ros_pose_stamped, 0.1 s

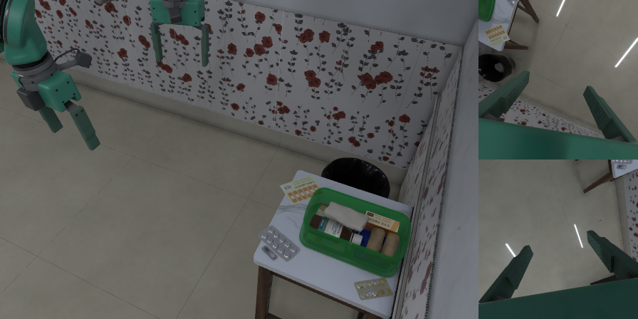R 299 -130 789, 7 10 -99, 99 14 8, 104. L 271 188 808, 6 -8 -99, -86 -50 -1, 104. Base. Camera 930 -350 1289, -47 54 -70, 75 66 0
right_pose: {position: {x: 0.2990, y: -0.1299, z: 0.7887}, orientation: {x: -0.652, y: -0.756, z: -0.059, w: 0.005}}
right_gripper: {position: 0.1040}
left_pose: {position: {x: 0.2707, y: 0.1876, z: 0.8084}, orientation: {x: 0.866, y: -0.497, z: 0.047, w: 0.022}}
left_gripper: {position: 0.1040}
base: {forward: 0.0000, left: 0.0000, turn_left: 0.000}

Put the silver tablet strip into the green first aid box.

right_pose: {position: {x: 0.2995, y: -0.1298, z: 0.7886}, orientation: {x: -0.652, y: -0.756, z: -0.059, w: 0.005}}
left_pose: {position: {x: 0.2712, y: 0.1877, z: 0.8087}, orientation: {x: 0.866, y: -0.497, z: 0.048, w: 0.022}}
base: {forward: 0.0035, left: 0.0330, turn_left: -0.106}
